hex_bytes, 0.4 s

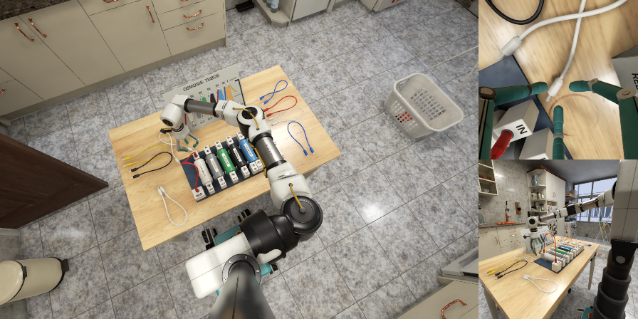R -276 1084 493, 5 100 -3, 48 0 88, 36, tips 0 -24 200, 21 12 200, -21 12 199. Base. Camera 1122, 0 93 36, 100 0 0

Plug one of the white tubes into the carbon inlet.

8138078C28017E7804CA9800800800800800800800800800800800800
